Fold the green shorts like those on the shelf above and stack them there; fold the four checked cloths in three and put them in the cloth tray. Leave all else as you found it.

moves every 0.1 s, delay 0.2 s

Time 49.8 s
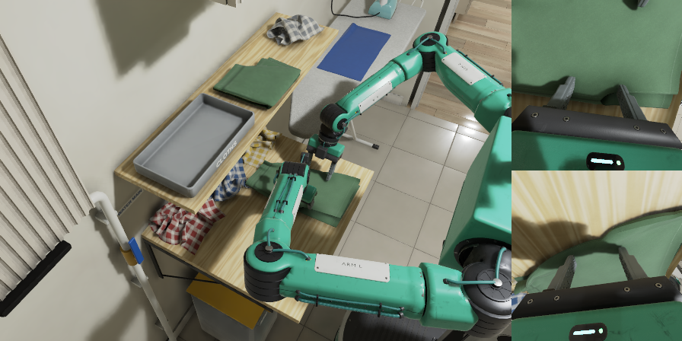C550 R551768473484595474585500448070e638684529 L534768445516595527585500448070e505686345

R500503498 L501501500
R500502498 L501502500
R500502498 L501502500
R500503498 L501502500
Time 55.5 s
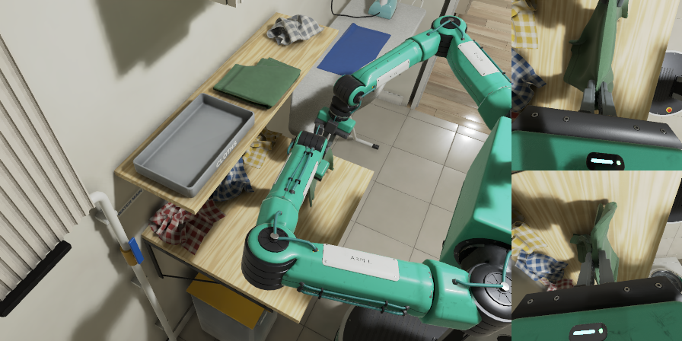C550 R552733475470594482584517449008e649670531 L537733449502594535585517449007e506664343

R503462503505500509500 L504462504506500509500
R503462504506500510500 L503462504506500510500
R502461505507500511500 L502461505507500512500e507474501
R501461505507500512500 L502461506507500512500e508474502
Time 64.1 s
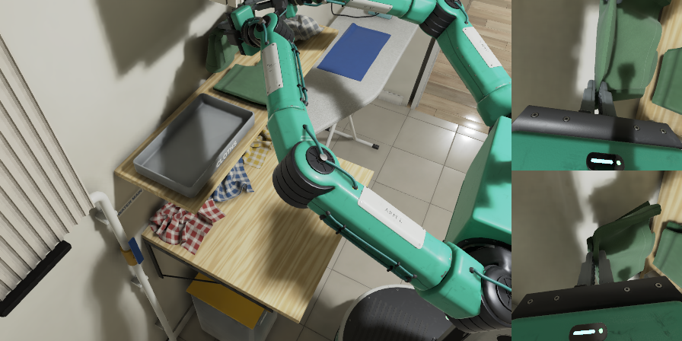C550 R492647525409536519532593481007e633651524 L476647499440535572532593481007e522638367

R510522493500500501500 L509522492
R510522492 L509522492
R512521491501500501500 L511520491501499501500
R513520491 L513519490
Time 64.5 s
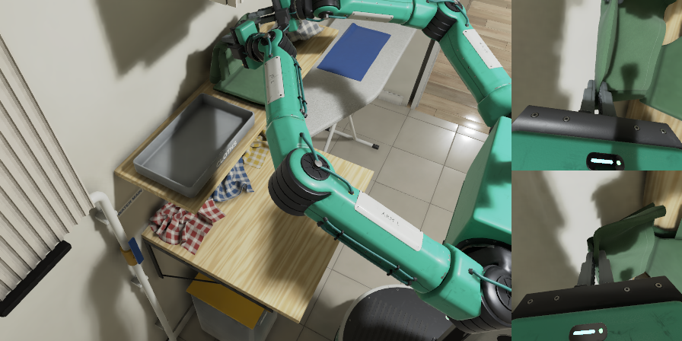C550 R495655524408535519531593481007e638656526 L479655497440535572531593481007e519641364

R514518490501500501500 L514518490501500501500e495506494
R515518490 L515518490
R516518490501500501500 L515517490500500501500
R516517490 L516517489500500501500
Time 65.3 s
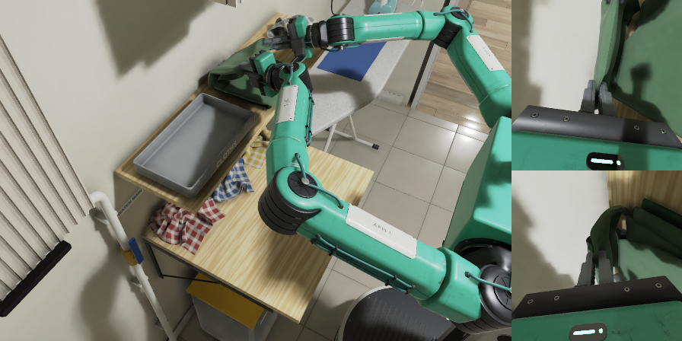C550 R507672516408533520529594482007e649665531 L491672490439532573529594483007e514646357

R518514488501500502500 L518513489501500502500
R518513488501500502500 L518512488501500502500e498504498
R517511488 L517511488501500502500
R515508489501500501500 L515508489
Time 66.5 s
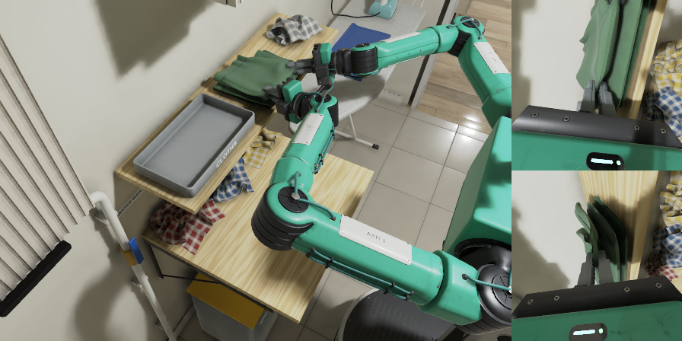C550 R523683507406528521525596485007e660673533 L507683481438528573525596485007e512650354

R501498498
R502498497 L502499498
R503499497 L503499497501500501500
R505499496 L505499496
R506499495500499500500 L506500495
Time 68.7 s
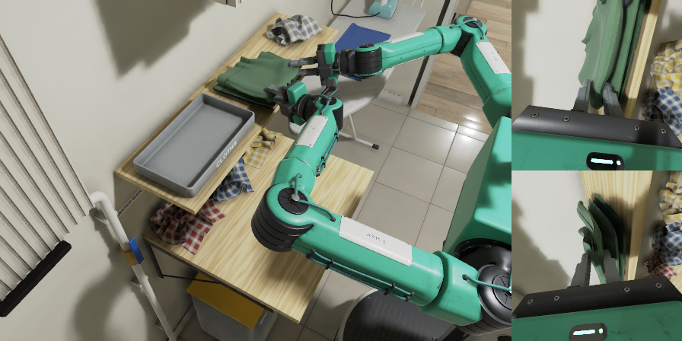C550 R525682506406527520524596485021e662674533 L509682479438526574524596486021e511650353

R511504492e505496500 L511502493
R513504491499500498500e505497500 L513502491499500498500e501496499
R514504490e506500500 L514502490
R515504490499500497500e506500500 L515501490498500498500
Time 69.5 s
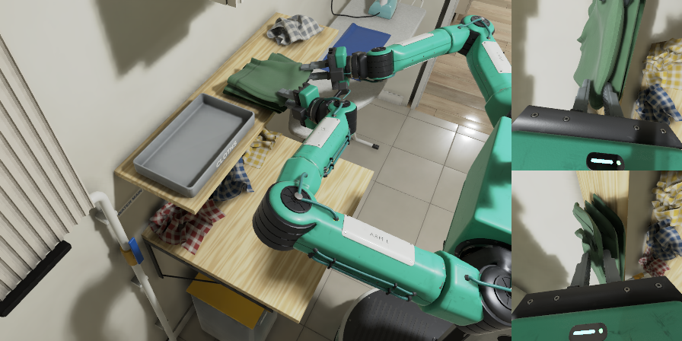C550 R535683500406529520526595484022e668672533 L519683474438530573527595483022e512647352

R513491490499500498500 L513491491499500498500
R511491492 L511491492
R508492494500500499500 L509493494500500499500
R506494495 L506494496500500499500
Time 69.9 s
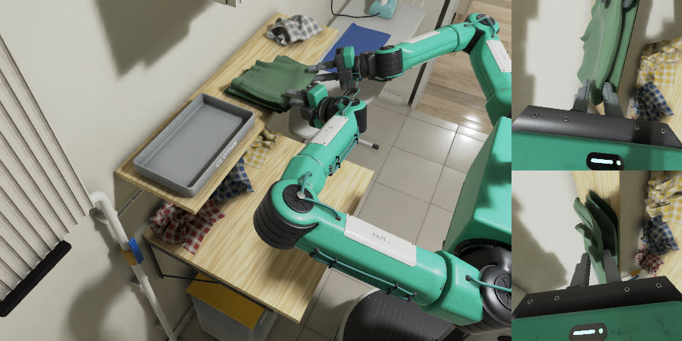C550 R539680497407532520529594482022e671671533 L523680471439532572529594482022e513644351

R504495496499500499500 L504495497
L502497497
R501498498
hold
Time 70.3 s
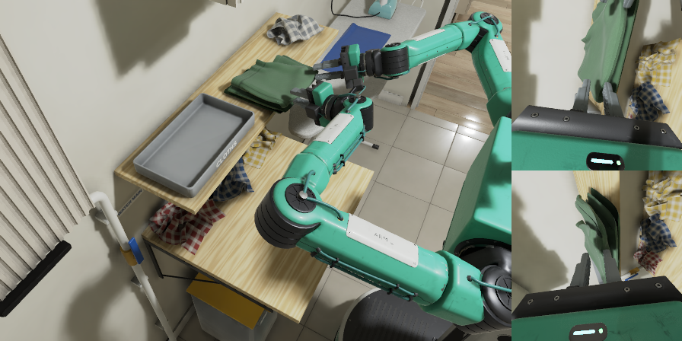C550 R541678496408534519530594482022e672670533 L525678470439533572530594482022e513643351

hold
hold
hold
R503500497501500501478 L503500497500500501478
R506501495502500503500 L506502495501500502500
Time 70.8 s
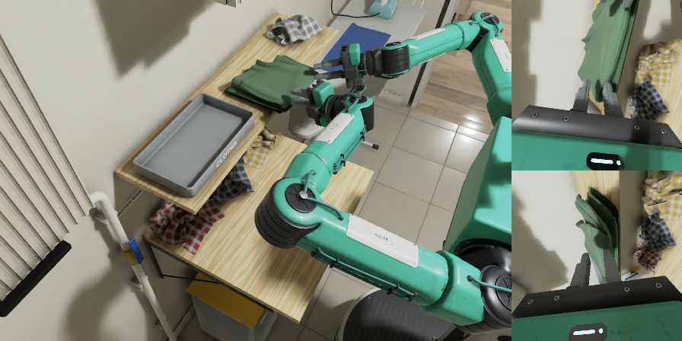C550 R541678496408534519530594482022e672670533 L525678470439533572530594482022e513643351

R509504493503500504500 L509505493503501504500
R509506493504500505500 L510507493504501505500
R506510494504500506500 L506510494504500506500
R503512497504500506500 L504513497503500506500e499508507
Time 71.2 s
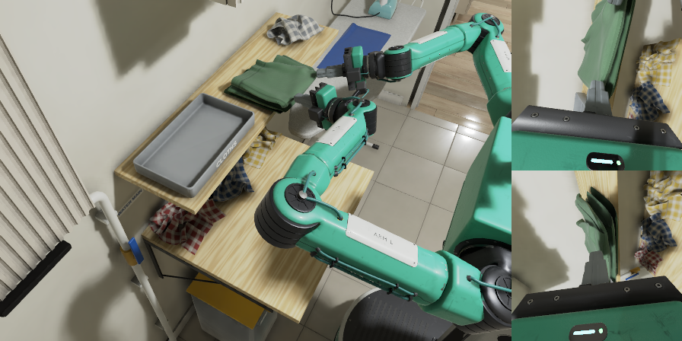C550 R544680494407529520526595484000e674672533 L528680468439529573526595484000e513645351

R501512498503500505500 L501513498503500505500
R501511498503500505500e500518500 L501510498503500504500e498506503
R500510497502500504500e498533500 L500509498502500504500e498509504
R499508499502500502500e496544498 L499509500501500503500e498510505
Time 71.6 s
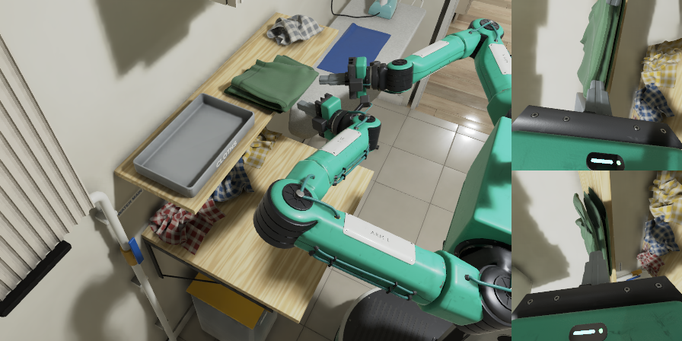C550 R545685494404519522517598490000e675678533 L529685467437520575518598489000e512648353

R497508501501500501500e495547496 L497509501e498509503
R496508502501500501500e494542494 L496507501501499501500
R495506502e495531495 L495506501
R496503502e496517497 L496503501
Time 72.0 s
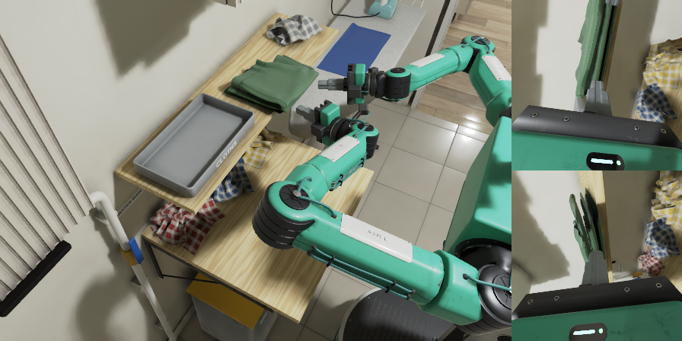C550 R544689494404517522515598491000e674696531 L528689468436518575515598490000e512651355

hold
hold
hold
hold
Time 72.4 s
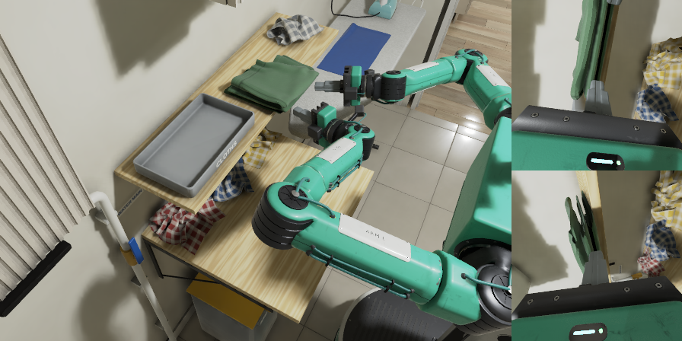C550 R543690495404516522515599492000e673700531 L527690469436517575515598491000e512652355

R500499499 L500500499
hold
R499499499 L499499499
R498499499 L499499499
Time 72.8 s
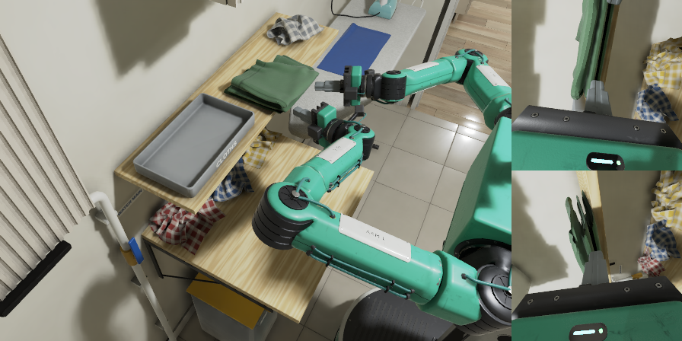C550 R542690495404516522515599492000e673700531 L527691469436517575515598491000e512652355

R497499500 L497499500
R496499501 L496499501
R495499502 L495499501
R495499502 L495499501
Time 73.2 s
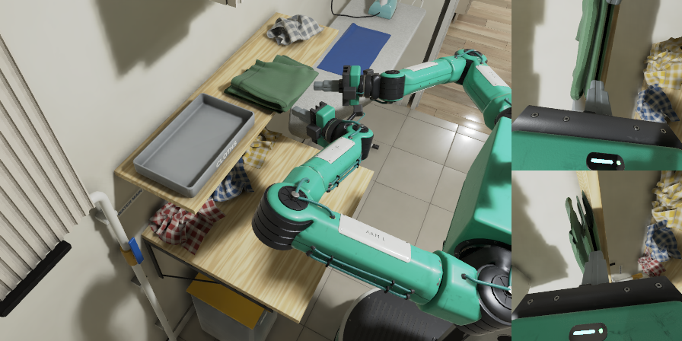C550 R541690496404516522515599492000e672701531 L525690469436517575515598491000e511653355

R495499501 L495499502
R495499501 L495499502
R495499502 L496499502
R495499502 L496499501
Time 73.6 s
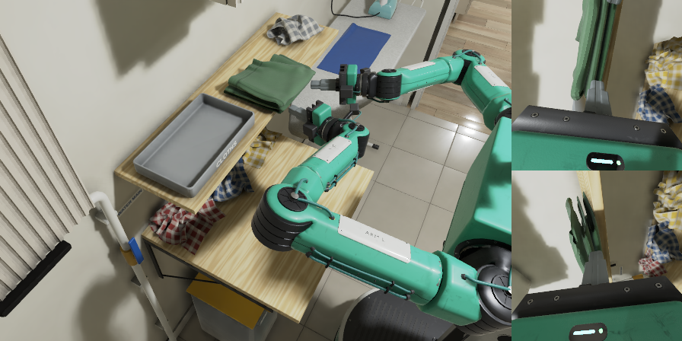C550 R539690497404516522515599492000e671701531 L523690471436517575515598491000e511653355

R495499502 L495499501
R495499501 L495500502
R495499501 L495500502
R495499502 L495499502
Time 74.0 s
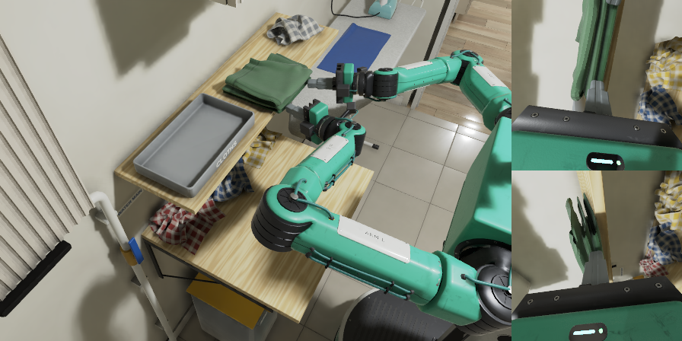C550 R537690498404516522515599492000e669701531 L521691472436517575515598491000e511654355

R495499502 L495499501
R496500502 L495499501e500499500
R495500501 L495499502501501500500e500499500
R495500502 L495499502
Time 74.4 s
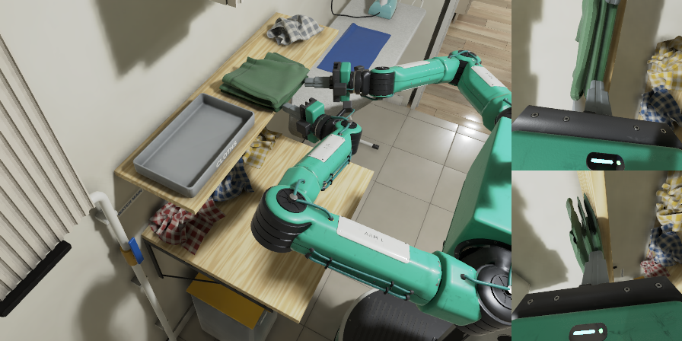C550 R535690500404516522515599492000e668701531 L519691473436517575515598491000e511654355

R495499502 L495499502
R495499502 L495499501
R495499501 L495500502
R495500501 L496500502
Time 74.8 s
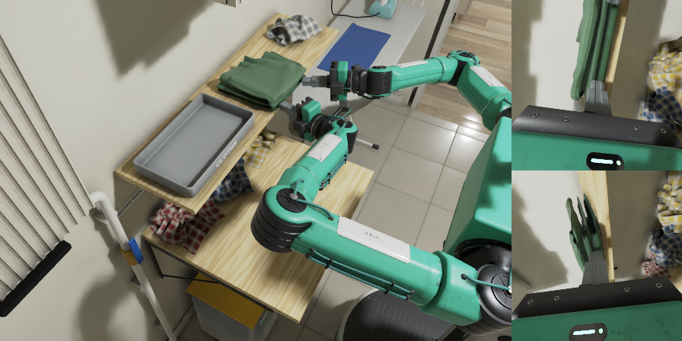C550 R533690501404516522515599492000e667702531 L517690475436516575515599491000e511654355

R495500501499500500500 L496499501
R496499501 L497499500
R498499500
hold
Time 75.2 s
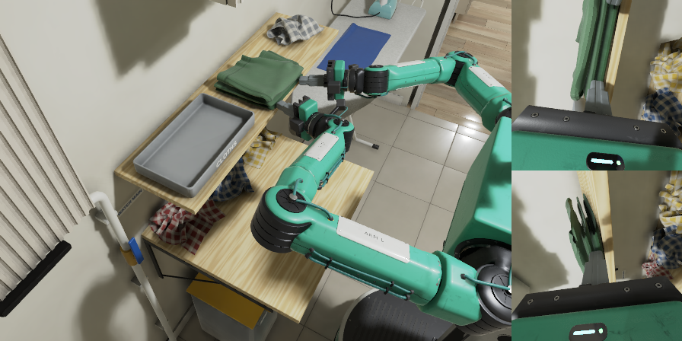C550 R531690502404517522515598491000e665702531 L515690476436516575515599491000e511654355

hold
R505500495501500499540 L504499495500499498540
R510500492501501497500 L509500490499499496500
R516500488501501496500 L515500485499498494500
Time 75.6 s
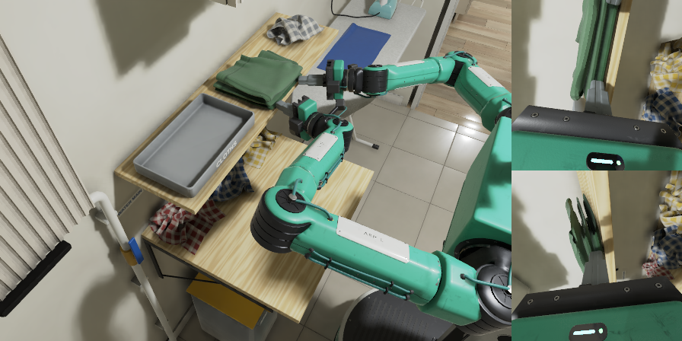C550 R531691502404517522515598491000e666702531 L515691475436517575516598491004e511654355

R519500484502501494500 L518500480500497492500e499496494
R520503481502500491500 L517503474500496489500
R519506479503500489500 L514505470499495487500
R512510478507498488500 L507510468500494485500
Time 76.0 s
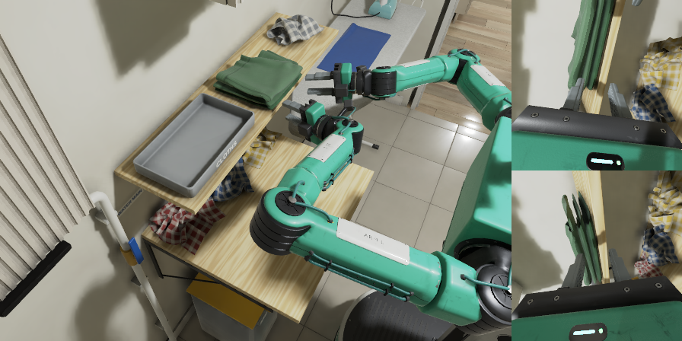C550 R539692496406525523524597493040e667699531 L522691468436525572528596491040e510653352

R504513479510496488500 L498513468502494484500
R499516478510495488500e479495500 L492517467503494483500e491515470
R497518477510495488500 L490519466504494484500e492515467
R495519476510495488500 L489520465503494485500
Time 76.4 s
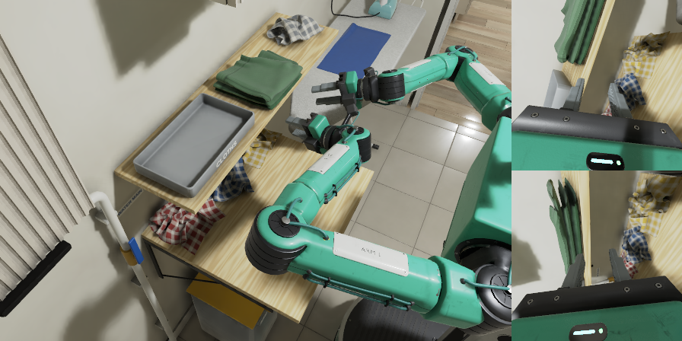C550 R541698486411540523542590508040e662697532 L522698453438540567552585497040e507657341

R494521476509496489500 L489521465503494486500
R493521476509496490500 L487521466503494487500
R492521476508496490500 L487522467502495487500
R491521475508496490500 L487521467502495487500e500515460
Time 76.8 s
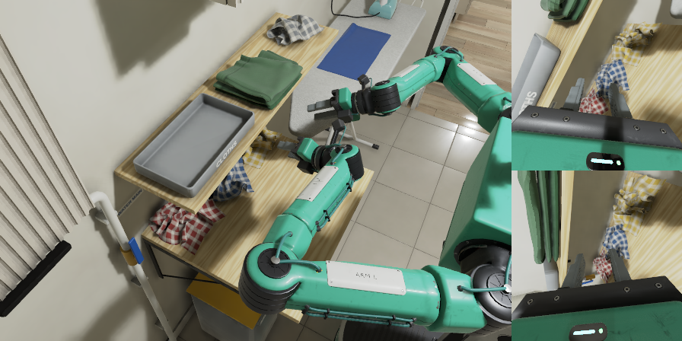C550 R538707477417550523555580523040e649698530 L517707439441550564568573506040e504665326

R491522475508496491500 L486522467503495487500e503513460
R490522476508496491500 L486523468503495487500
R490522476508496490500 L486522469502495487500
R488521475509496490500 L486522469502494487500
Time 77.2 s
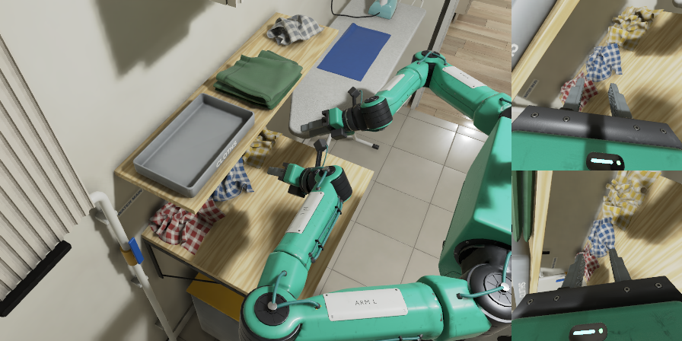C550 R534717467423559525564569535040e635700526 L510717425447559561580558514040e505671308

R488522474509495490500 L485522469503494487500
R487523474509495490500 L484523470502494487500
R485522474509494490500 L483522471502494488500e511508468
R482520473508494490500 L482521472501493489500e510505473
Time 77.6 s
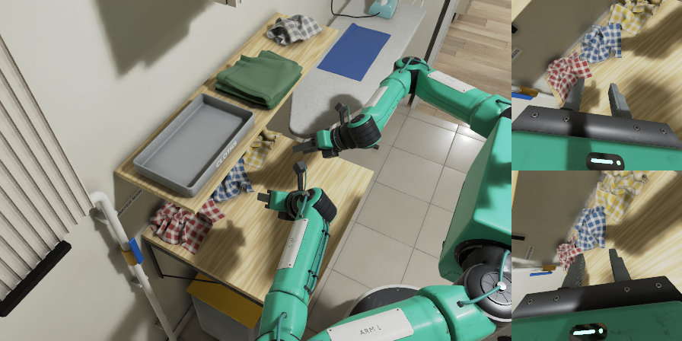C550 R528727456431566528570553548040e620701519 L503727413454566559588541523040e509677292

R479519474507493491500 L480520473501493491500e510503476
R477519475506493492500 L478519475500493492500e509504481
R476517476506494493500 L477517477500493493500
R475517477506494493500 L476516480500494493500
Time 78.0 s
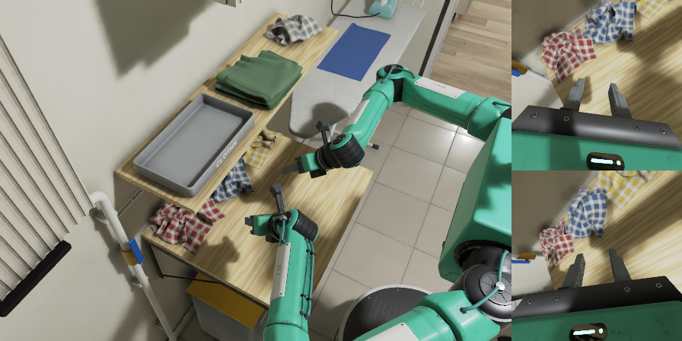C550 R518736445437572529571538560040e605701509 L494735402457572555590529533040e513679281

R474516478506494493500 L476516482500494493500
R472516480505494493500 L476517484500494493500
R472516481505493493500 L476517486501494493500
R472518483506493492500 L475517488501493493500
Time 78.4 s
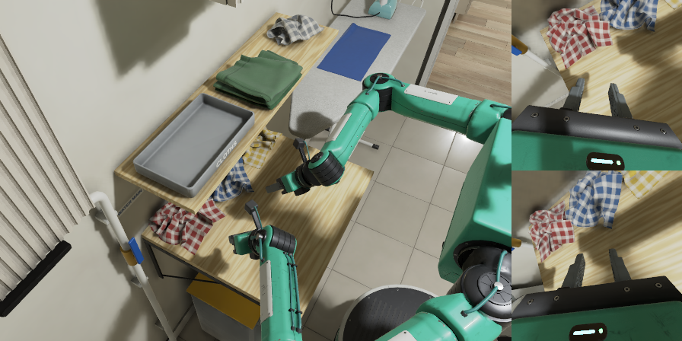C550 R506743436442576530568525569040e593700498 L483743394461576552589519541040e516681276

R471518485506493492500 L475517491500493493500
R470519488506493492500 L475518496500493492500
R470519491507493492500 L476520500501493492500e492502515
R469520497506493494500 L476521506501494493500
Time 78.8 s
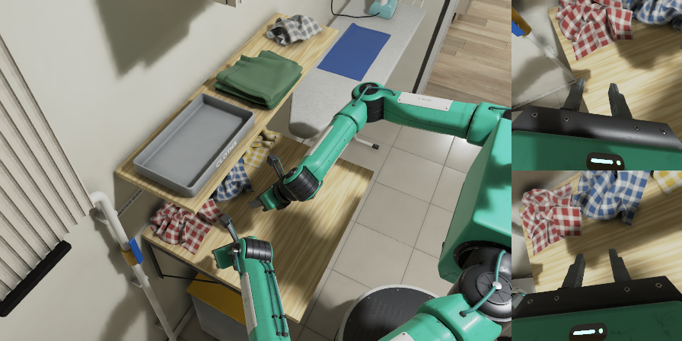C550 R495750430448580531564512576040e583700485 L473750391464579549587510549040e516683277

R470520501504494496500 L475520510501495495500
R474517506502495497500 L478517512500496496500
R478513506501496498500 L481513511500497498500
R484509506501497499500 L486509508501498499500
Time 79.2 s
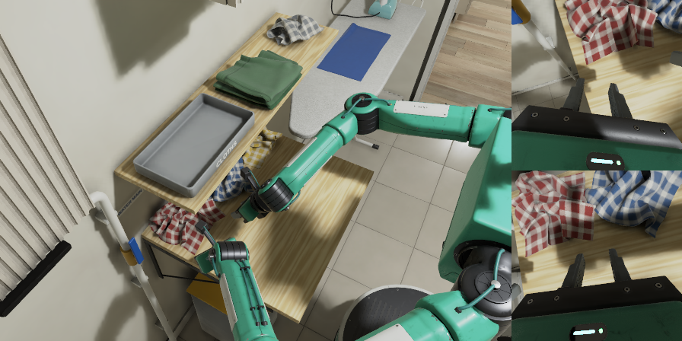C550 R482759430452581533557501582040e577700474 L462759395467582547583501555040e512685286

R489506505 L491506506501498499500
R495502503500499500500 L496502504
hold
hold
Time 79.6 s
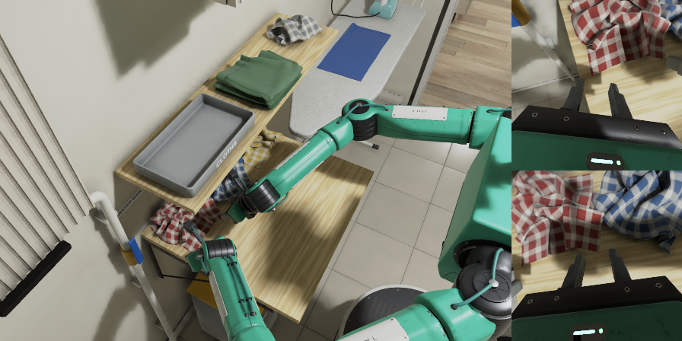C550 R476762432452582532555499584040e576701470 L457762397468582547582499558040e510687290

hold
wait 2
L502498501
R502498501 L502498502
hold
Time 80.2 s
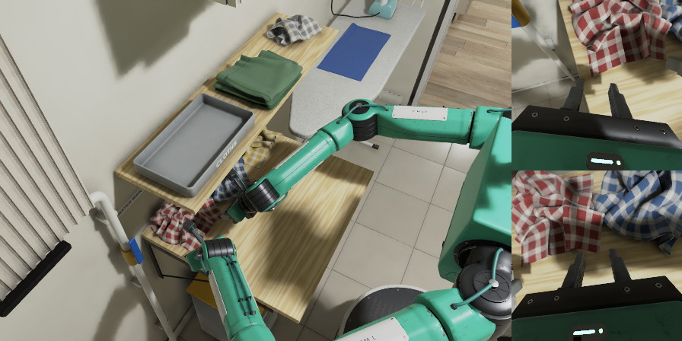C550 R476762432452582532555500584040e576701471 L457762397467582547582500558040e510687290

R502499501
hold
hold
R500498501500500501500 L499499502
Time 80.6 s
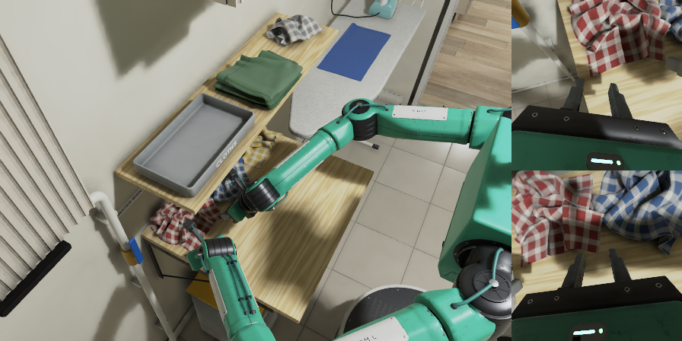C550 R476762432452582532555500584040e576701471 L457762398467582547582500558040e510687291

R499499501501500502500 L497499504501500501500
R497500501501499502500 L494500507502500502500
R495501501502499502500 L492501509503500502500
R494502503502499503500 L491502510503500502500
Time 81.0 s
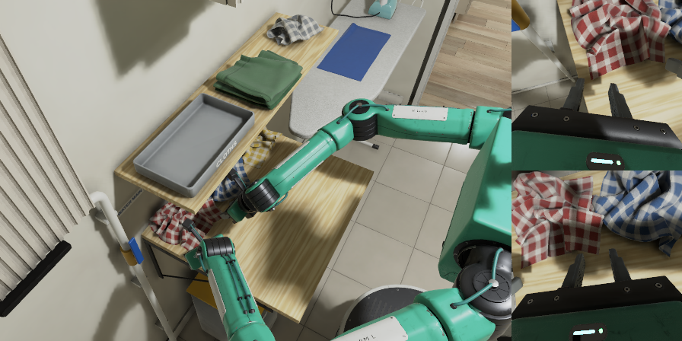C550 R475763432450580532554500584040e576701471 L455762400466581548582500558040e509688292

R494503503502499504500 L492503509503500503500e496504512
R494504504501499503500 L493505509502500503500
R494505504501499503500 L494505510502501502500
R494506505 L495507509502500501500
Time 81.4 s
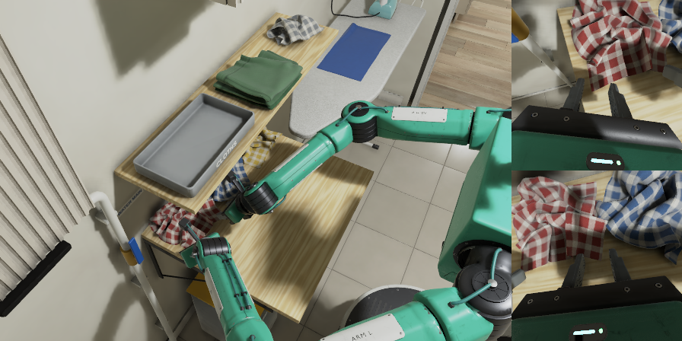C550 R471765434446577534553500585040e576702469 L451765404464578552582500557040e508690296

R494508504 L496508507
R496507503 L498506505
R498505502 L499504503
R500502502 L501502502
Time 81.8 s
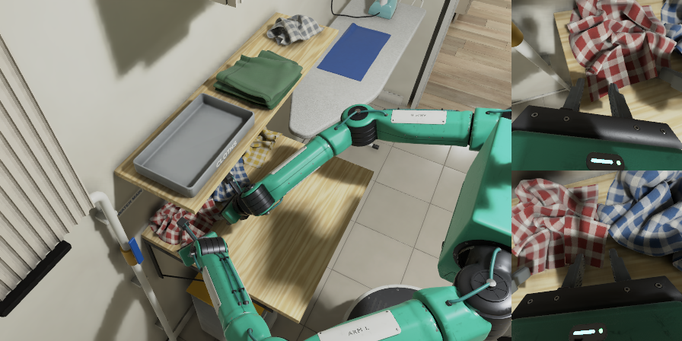C550 R468768435445576534553500585040e575704467 L449768407463577553582500557040e508692299

hold
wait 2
L501499500
R501500501 L501500501
R500501501 L501501502
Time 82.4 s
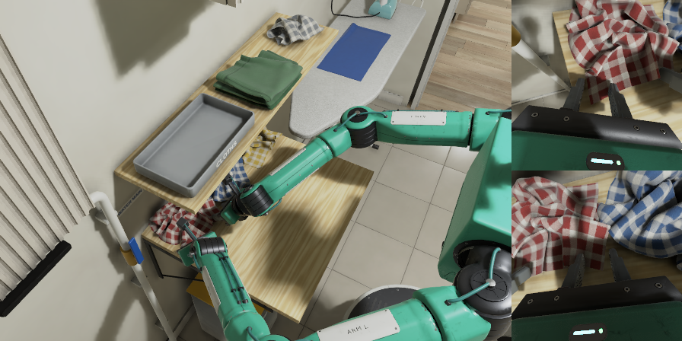C550 R468769436445576534553500585040e575704467 L449769407463577553582500557040e507693300

R500501501 L501501502
R500500501 L500500501
R500500501 L500500501
R500501501 L501501502
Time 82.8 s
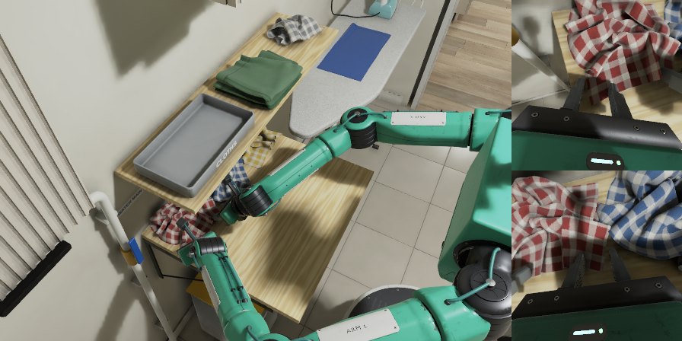C550 R468769436445576534553500585040e575705466 L448769407463577553582500557040e507693301

R500501501 L501501502
hold
hold
R501501501500500500460 L501502500499500500460
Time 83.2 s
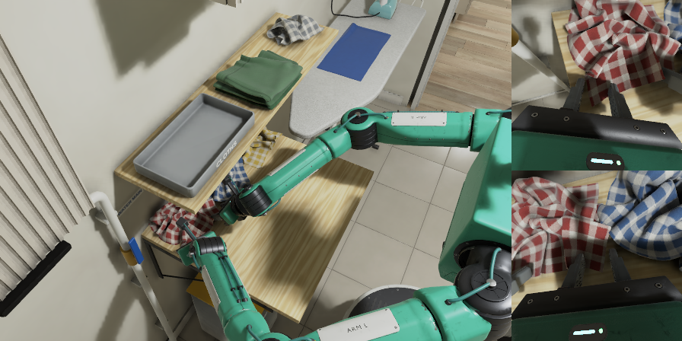C550 R467769436445576534553500585040e575705466 L448769408463576553582500557040e507693301

hold
hold
hold
R501502501 L501502500
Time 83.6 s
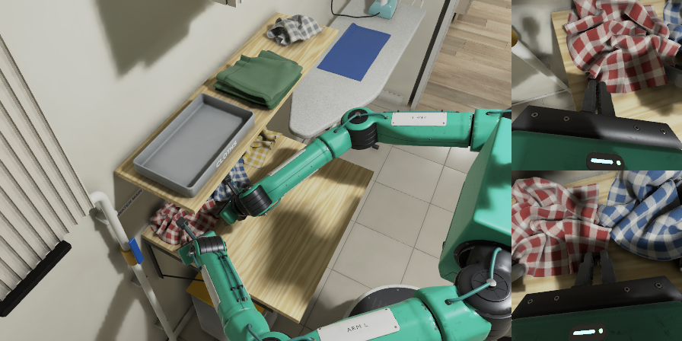C550 R467769436445576534553501585002e575705466 L448769408463577553582500557002e507693301

hold
hold
L500502500
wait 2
L501503500
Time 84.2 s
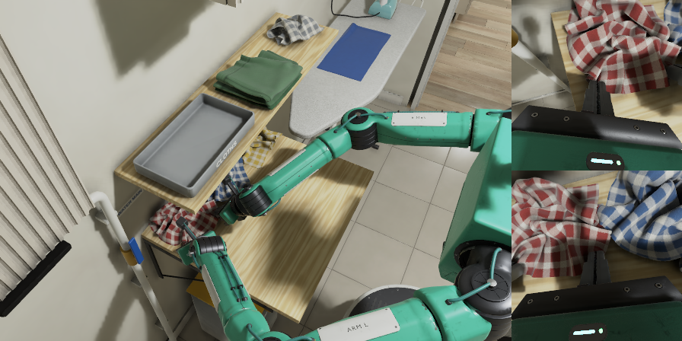C550 R467769436445576534553501585002e575705466 L448769408463577553582500557002e507693302

hold
R501503501
hold
hold
R501502501500500499500
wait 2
R504501500 L504502498
R508500499500499500500 L508500495500500500500
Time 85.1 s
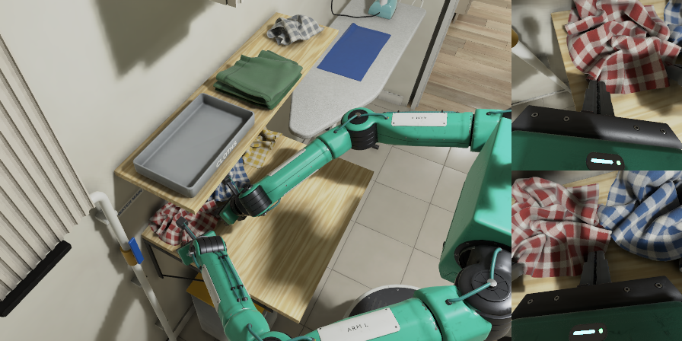C550 R467769436445576534553500585002e575705465 L448769408463577553582500557002e507693302

R513498498500498499500 L514498490
R518496496500497499500 L519496487
R523492494500496499500 L523492485500499500500
R527489493500496500500 L526489485
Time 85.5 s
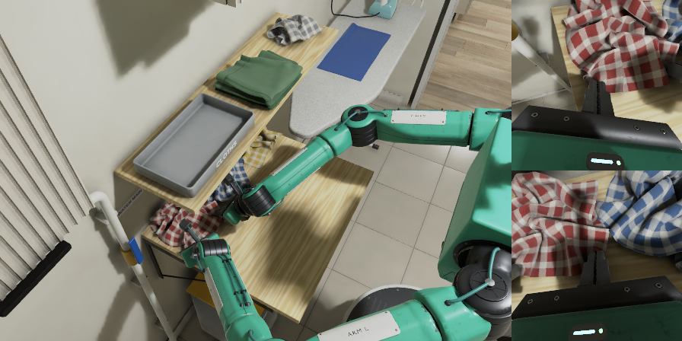C550 R473769435444577532550500587002e577704470 L454769404463577553582500558002e509693296

R528488492499495499500 L528488484499499500500
R528488491499495499500 L528488485
R528487490500495499500 L528487486499499500500e507493482
R529487489500495499500 L527487486499499499500e507492483
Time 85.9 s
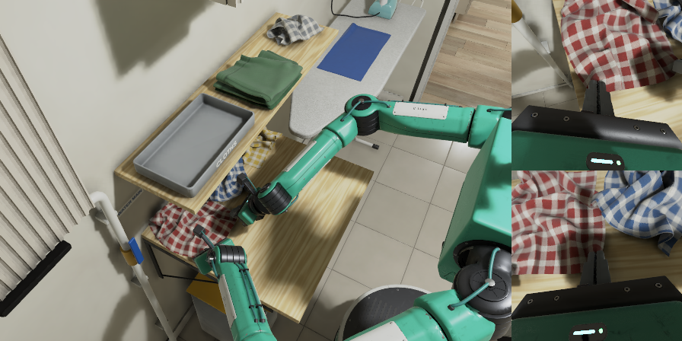C550 R482764431443577528544500590002e580701479 L463764398462577552581500559002e512692286

R529485489499494499500 L527485486499499499500e507492484
R529484490499494499500 L526485487499499499500
R528482491499494498500 L525483488499499500500
R526480492500494498500 L523480489499499499500
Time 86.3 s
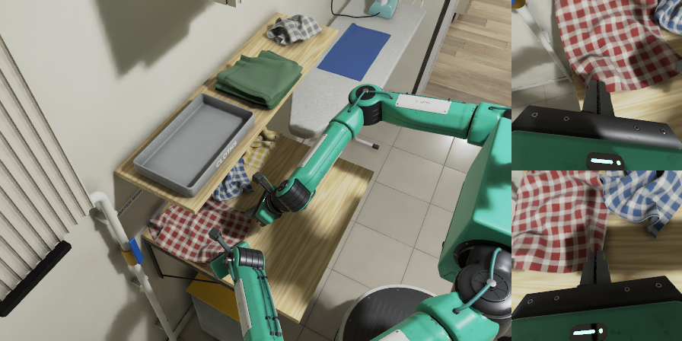C550 R496758426442578522536500593002e584698487 L476758391462578550580500560002e516688278

R523476495500495499500 L521476492499499499500
R520473497499495499500e507488513 L518473495498499499500
R518472499499496498500e507489512 L517472497
R516471500500496498500 L516471499499500499500
